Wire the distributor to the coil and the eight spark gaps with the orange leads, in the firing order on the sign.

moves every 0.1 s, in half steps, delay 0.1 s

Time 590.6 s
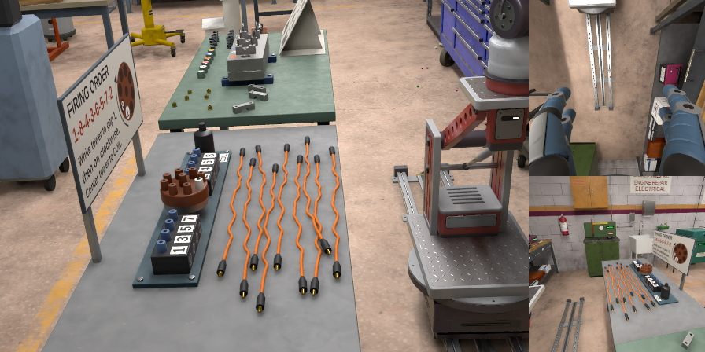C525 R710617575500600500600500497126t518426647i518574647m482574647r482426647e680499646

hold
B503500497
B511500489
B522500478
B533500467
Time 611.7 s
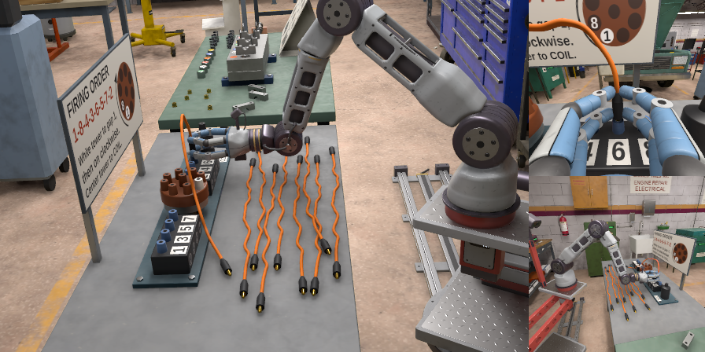C525 R445664651400502504504500600004t519491646i518511646m482514646r482488646e545578629

R501532497
R503532497
hold
R502524499
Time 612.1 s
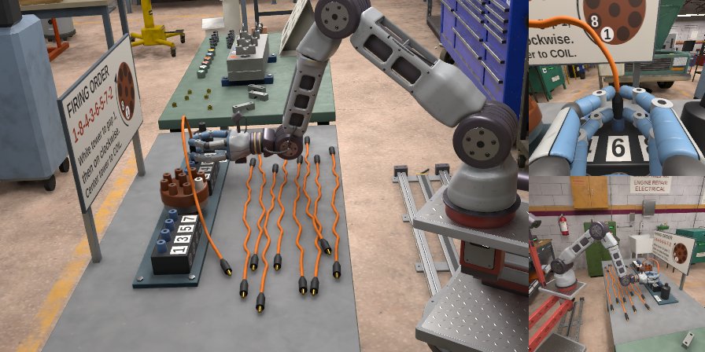C525 R445665650400500504504500600004t519491646i518511646m482514646r482488646e544580630

R502522499
R499512498
R499502498
R499498498
hold
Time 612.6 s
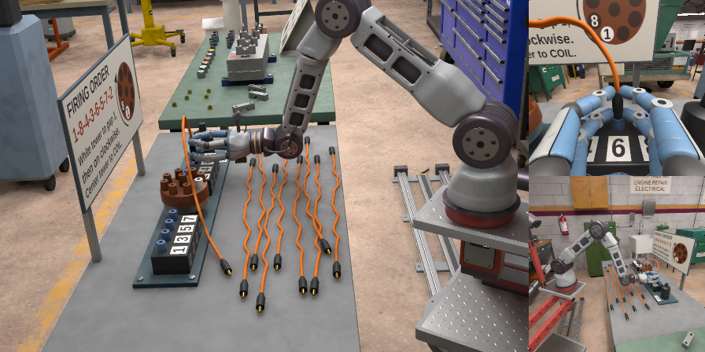C525 R445665650400501504504500600004t519491646i518511646m482514646r482488646e544579629

R498498501
hold
hold
R499498498
R499496498
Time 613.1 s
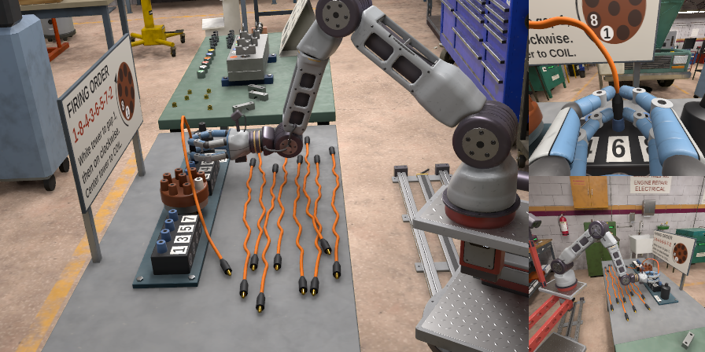C525 R445665650400502504504500600004t519491646i518511646m482514646r482488646e544579629

hold
hold
R500496500
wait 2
R500498500t500522488i500469481m500466481r500532482
R500500500t500509494i500484491m500481491r500517491
Rt500494499i500502498m500499498r500499499
R504500499t500489500i500509500m500506500r500492500
R516498492499500498500t500488501i500511501m500506500r500491501
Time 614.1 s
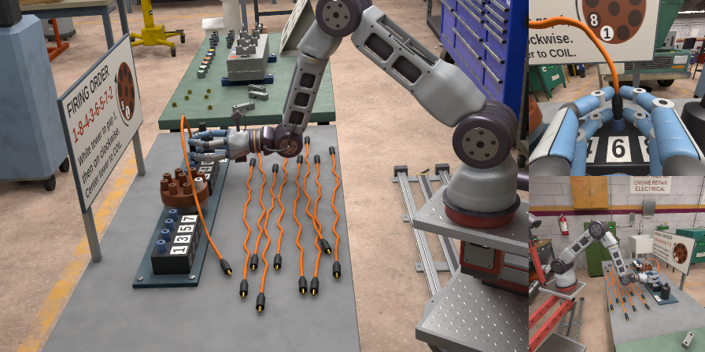C525 R445665650400502504504500600007t518488645i518512645m482515646r482487646e544579629

R531496486496500495500t500492502m500506501r500492501
R541496470488494489500t500498501i500504501m500502501r500497501
R546496453479488482500i500500501
R544492437467480471500i500499500m500499500r500501500
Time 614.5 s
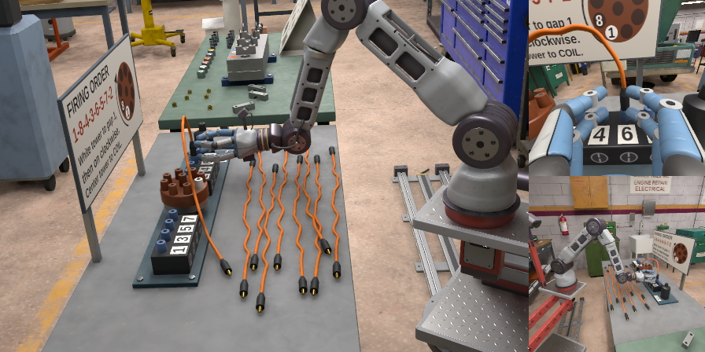C525 R451664646400507501502506600026t518479647i518521647m482521647r482479647e548575628

R541488427460472461500
R534484424457472453500
R530482425462476447500
R526476420472482446500
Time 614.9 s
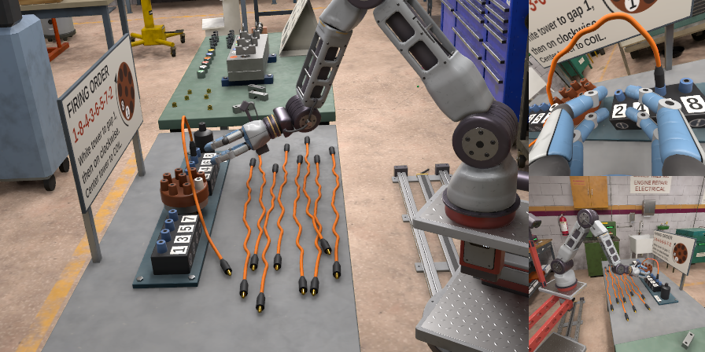C525 R460662630408533479490534594024t518480647i518520647m482520647r482480647e559563622

R525474418480488446500
R523470410484494451500
R520468409487498454500
R519470405488502458500
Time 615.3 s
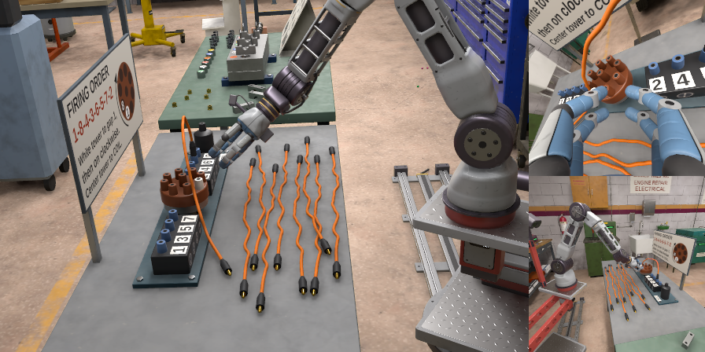C525 R466657612427559466499549587024t518480647i518520646m482520647r482480647e570553612

R517472406489506460500
R516474402487508462500
R514474403487510462500
R512480403487514460500
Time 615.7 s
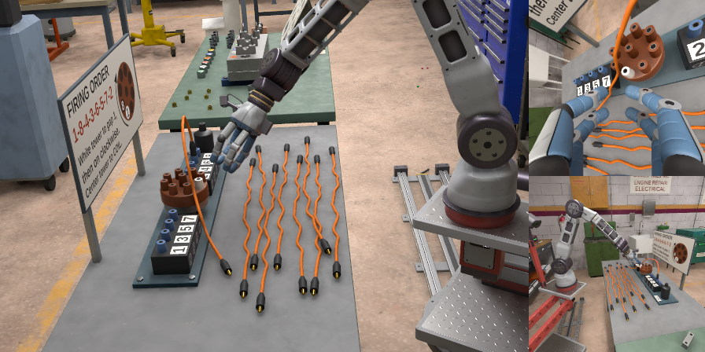C525 R470652592444574463517554583024t518480647i518520646m482520647r482480647e577548601

R508484405491516459500
R506488405494518458500
R506492405500522456500
R505498408506526456500
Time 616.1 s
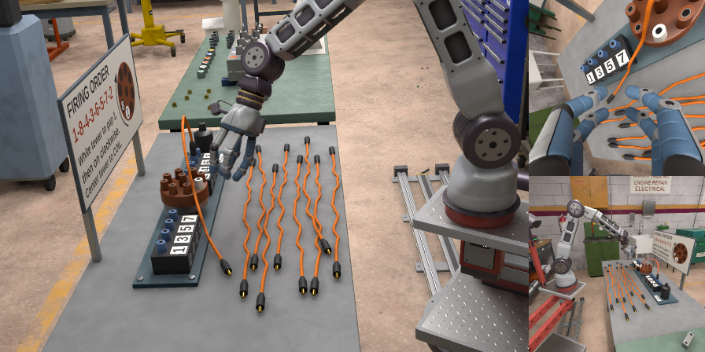C525 R472649572464586465542549577024t518480647i518520646m482520647r482480647e577548594

R503502408515530457500
R503508406525534462500
R501516401532534468500
R500528392535532478500
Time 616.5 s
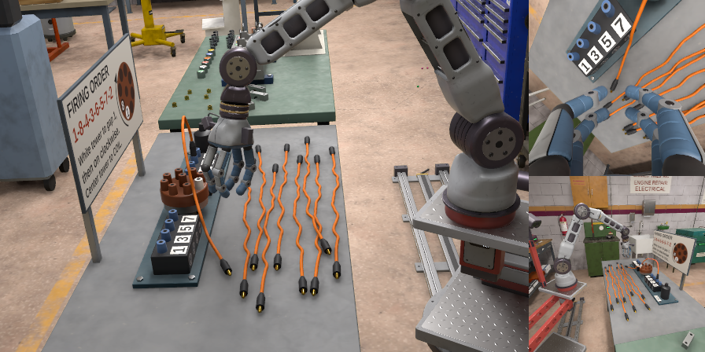C525 R474650553484597483568523569024t518480647i518520646m482520647r482480647e570551583

R500538391533526485500
R500544403523514492500
R498546425513502496500
R500540449505496496500
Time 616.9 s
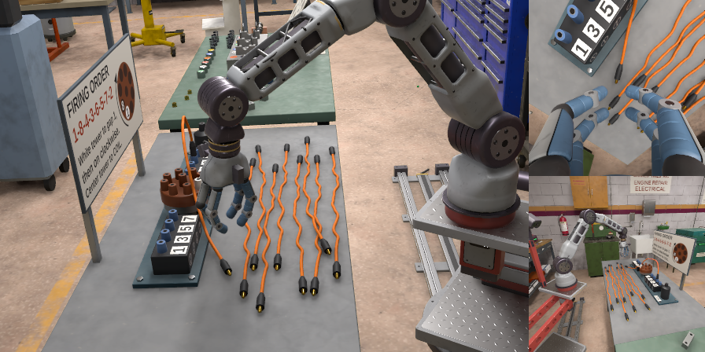C525 R474658533493600505579503561024t518480647i518520646m482520647r482480647e560560567

R498534469
R498518488499498498500
hold
hold
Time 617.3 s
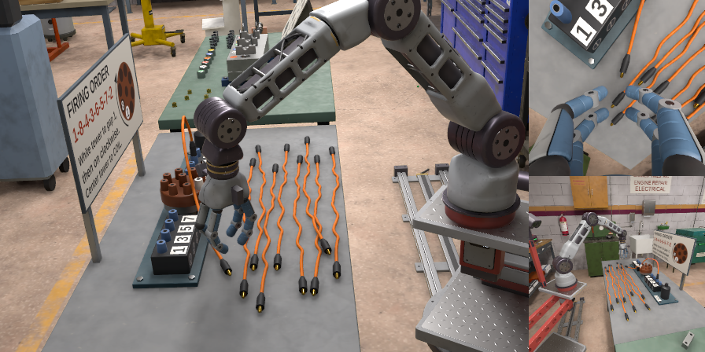C525 R474664527494600507578500563024t518480647i518520646m482520647r482480647e556565561

hold
R494522521497506499500
R487544544496512499500
R482566565495518497500
R480574568494520500500
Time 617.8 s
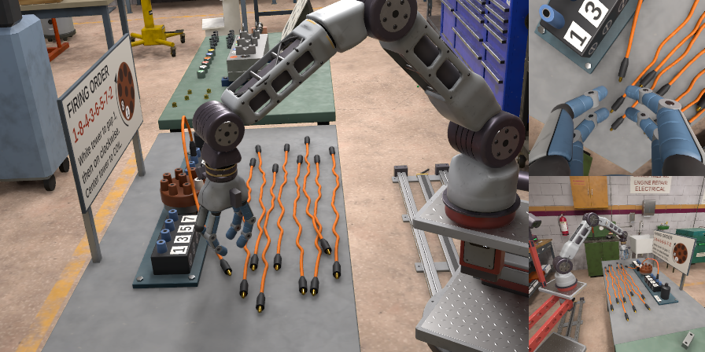C525 R473668532495600505580501560024t518480647i518520646m482520647r482480647e554566563

R482576554496516499500
R490562535497508499500
R495546516
R497532505500502500500
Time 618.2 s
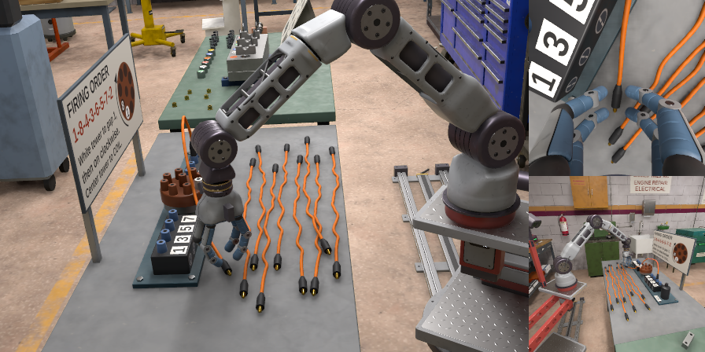C525 R470683542497600502586501551024t518480647i518520646m482520647r482480647e547571567

R500522500
R500514500
R500506500
hold
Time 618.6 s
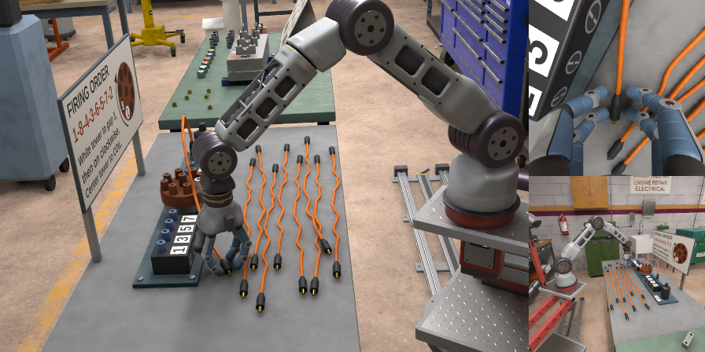C525 R469688543497600502587501550024t518480647i518520646m482520647r482480647e545573567

hold
Rt500504500i500497500m500496500r500504500
Rt500506500i500495500m500495500r500505500
Rr500505500
Rt500506500i500495500m500495500r500505500
Rt500506500i500495500m500495500r500505500
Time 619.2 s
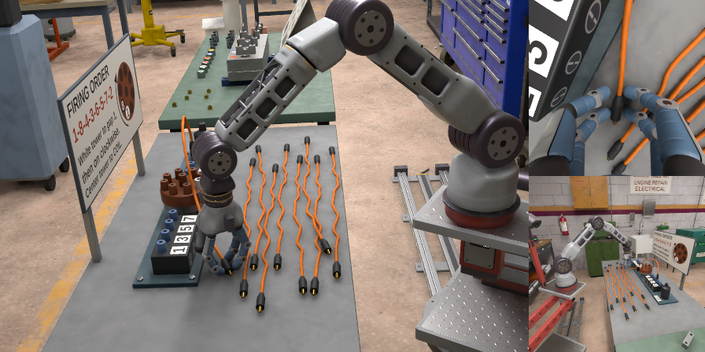C525 R469688543497600502587501550015t518485647i518516647m482516646r482483647e545573567

Rt500505500i500495500m500495500r500501500
Rt500506500i500495500m500499500r500500499
Rt500506500i500494500m500501500
Rt500501500i500494500
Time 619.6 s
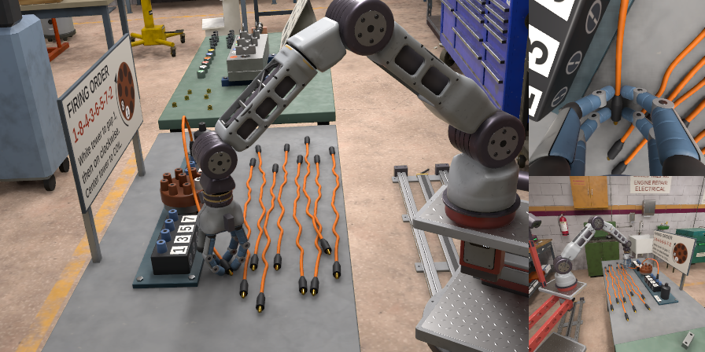C525 R469688543497600502587502550006t518490647i518513647m482514647r482483647e545573567

Rt500500499i500492499m500501500
Rt500508496i500490495m500492497r500508497
Rt500519491i500477488m500478490r500521491
Rt500528484i500466478m500467481r500533482
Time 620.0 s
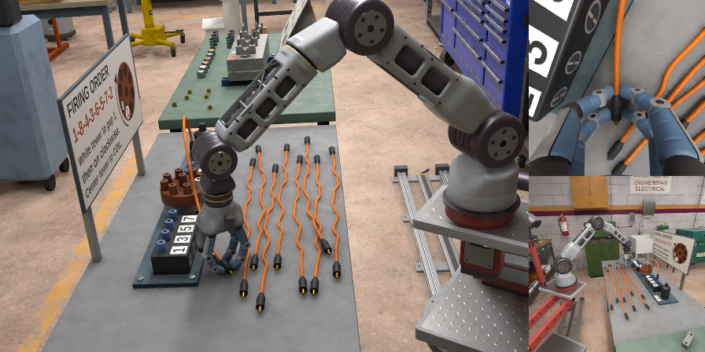C525 R469688543497600502587501550005t518490648i518510648m482514646r482484646e545573567

Rt500529483i500463475m500465479r500535480
R500494500499500503500
R501480504i500463476r500533481
R501460515498500507500
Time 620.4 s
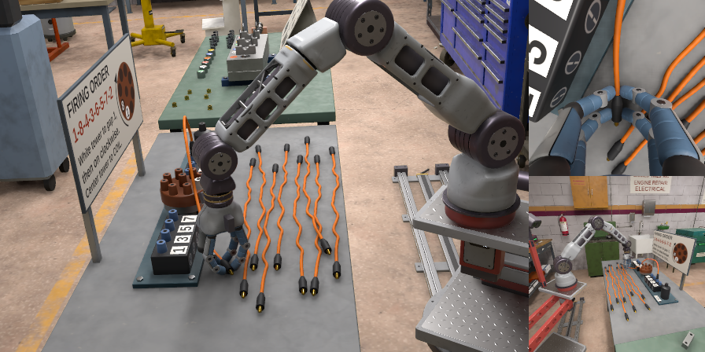C525 R469688543496600502587502550003t518492647i518511647m482512646r482487645e545572567

R499446528497498511500
R494436544494490521500
R488432559494480532500
R482434567497472541500
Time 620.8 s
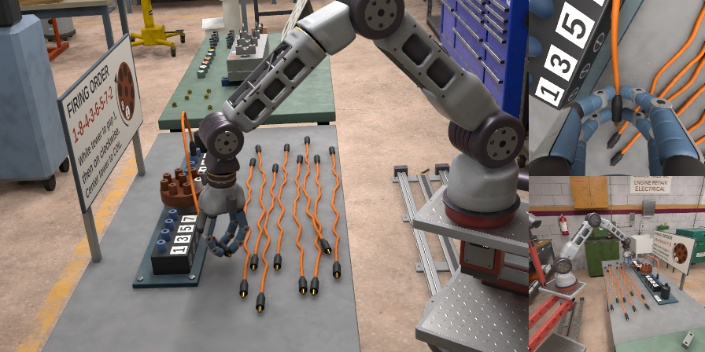C525 R468678548488599500585511552003t518492647i518511647m482512646r482486645e552565572

R478442566502466546500
R475450565508466548500
R471452566510468549500
R468454568514472548500
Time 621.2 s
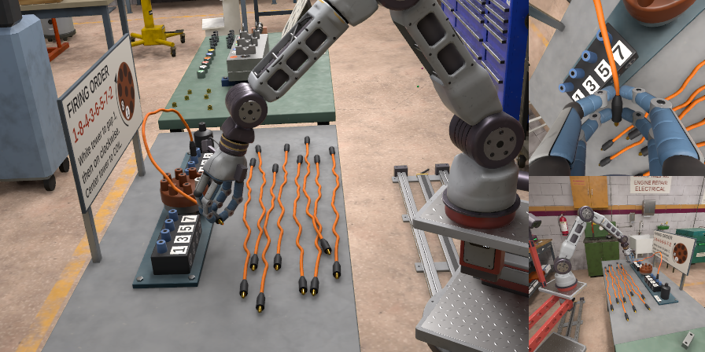C525 R463665562459591494564534569003t518492647i518511647m482512646r482487645e565554581

R465456566518476549500
R463458567523478549500
R460460570525480549500
R458460571526484548500
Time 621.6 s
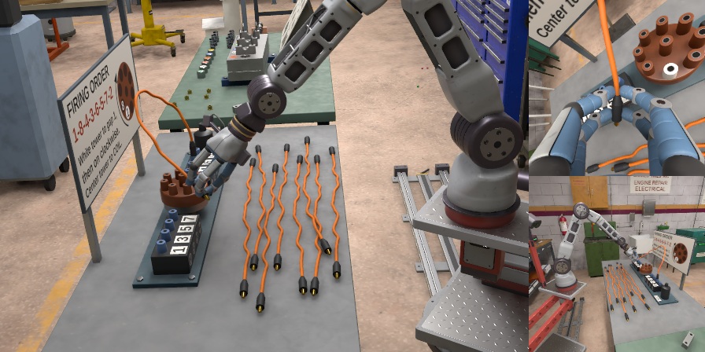C525 R455655575431572493536542583003t518492647i518511647m482512646r482487645e571551587

R460464570531488549500
R461468568533492548500
R463472565533494548500
R466478557535494549500
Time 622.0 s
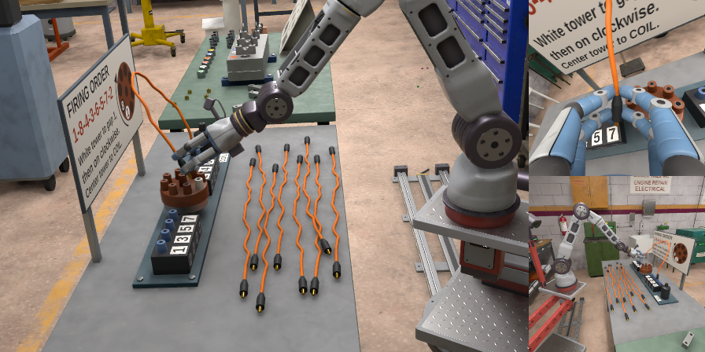C525 R446647590411546498514532594003t518492647i518511647m482512646r482487645e569552592

R473484553538496551500
R478494547536500545500
R483502539532502538500
R484510528522502529500
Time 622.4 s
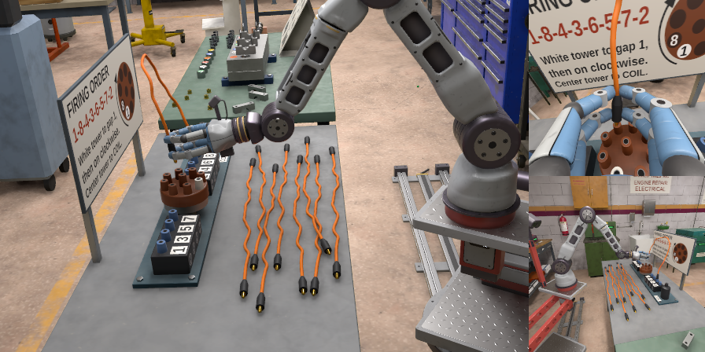C525 R440642601401514503504510599003t518492647i518511647m482512646r482487645e558558596

R478516516511502515500
R479514507
R488506502
hold
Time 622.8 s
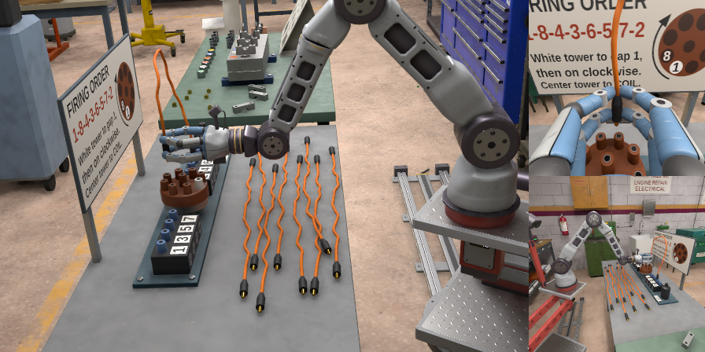C525 R436645605400500505505500600003t518492647i518511647m482512646r482487645e549565598

hold
hold
hold
hold
